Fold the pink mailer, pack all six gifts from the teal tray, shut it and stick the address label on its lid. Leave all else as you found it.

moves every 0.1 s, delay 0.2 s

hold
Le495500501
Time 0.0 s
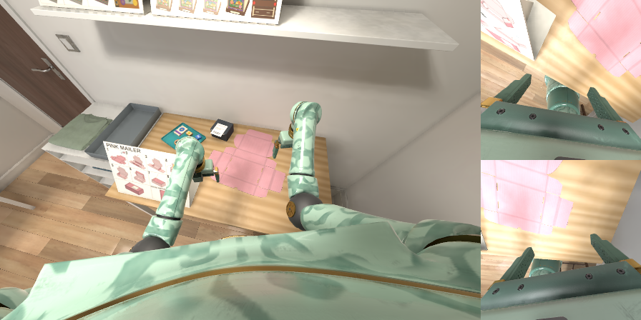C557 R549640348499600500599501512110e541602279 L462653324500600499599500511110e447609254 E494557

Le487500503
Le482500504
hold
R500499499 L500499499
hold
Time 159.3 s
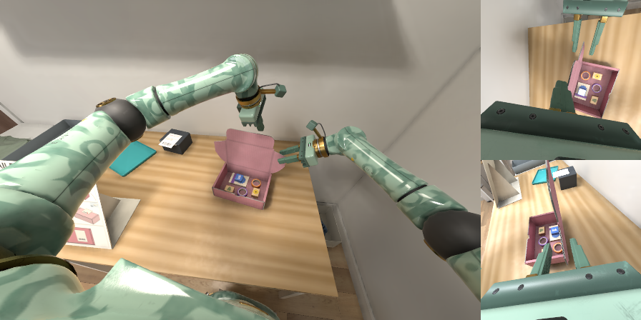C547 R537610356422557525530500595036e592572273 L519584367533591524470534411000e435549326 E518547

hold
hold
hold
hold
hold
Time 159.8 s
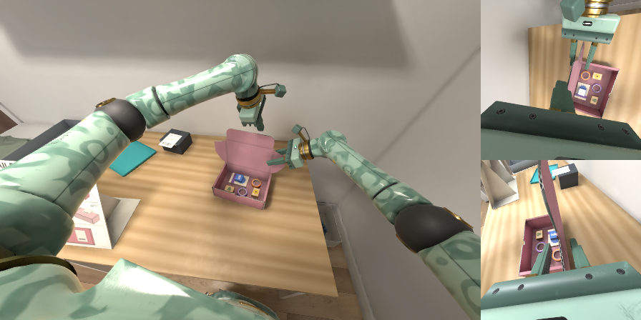C547 R527616360422557525530500595036e584573276 L519584367533591524470534411000e435549326 E518547

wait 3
R500499500500500500464 L502511498
L504521496
L504517497
R499500499 L500507497
L490504489
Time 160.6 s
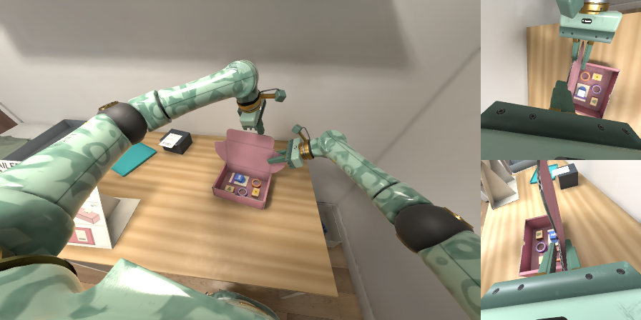C547 R527616360422557525531500595018e585573276 L520587367534591524470534411000e435551325 E518547

L481507480
L482510478
L488512481
L492516484502500501500
L493520487505500500500
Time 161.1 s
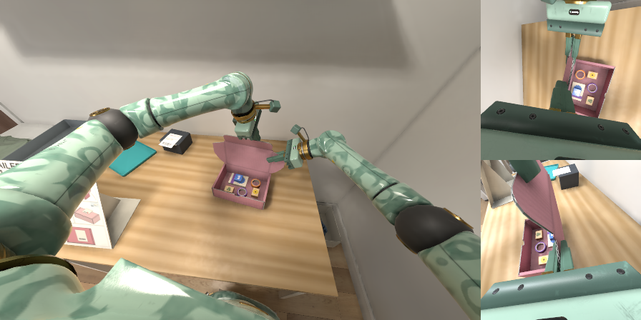C547 R526616360422557525530498595002e585574276 L516592360534591525471535411000e429554324 E518547

L494523490508500498500
L496524494510500497500
L498524498510500497500
L499524500510500497500
L500521503510500498500
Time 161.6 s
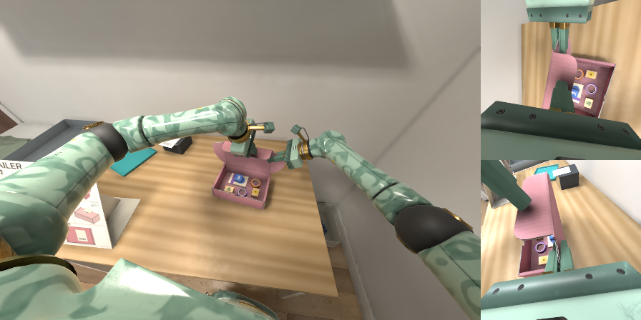C547 R527616360422557525530499595002e585574276 L514600355537587533472544415000e422561321 E518547

L501517504509500498500
R502500500 L502514505506500498500
L501512504504500499500
hold
L500504501
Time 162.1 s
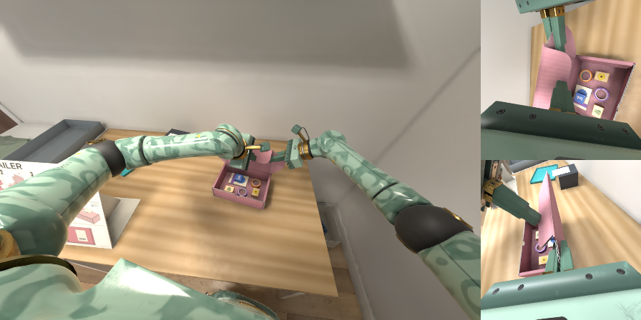C547 R527616360422557525530499595002e585574276 L514610356542577548475561425000e419569317 E518547

hold
hold
L488500488
L473499477499500499500
L457500479494497496500
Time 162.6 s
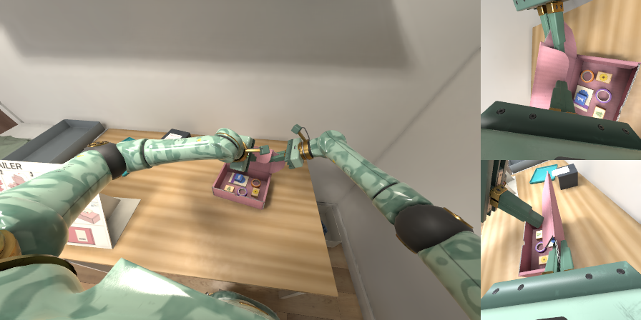C547 R527616360422557525531500595002e585574276 L514612357542576550475563426000e419571316 E518547

L448502490487494493500
L445503508481491489500
L445503522477489487500
L446503530475488485500
L447501533476488484500
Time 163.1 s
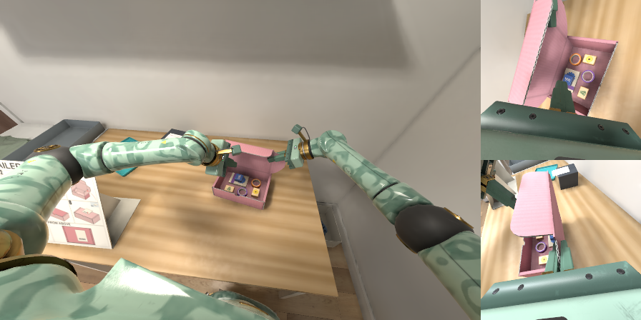C547 R527616360422557525531500595002e585573276 L495612350545578543484555418000e397565307 E518547

L449502535477488484500
L453502538478489485500
L471505546484493486500
L491507554491496487500
L505509552496497490500
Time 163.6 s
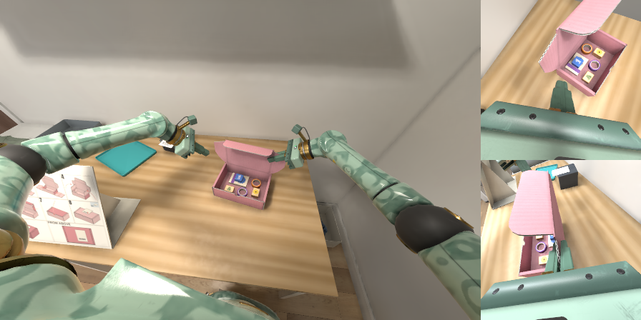C547 R527616360422557525531500595002e585574276 L468614367560578520513515402000e388559302 E518547

L511508542500498493500
L509504524
L504502508501500500500
L501500501
hold
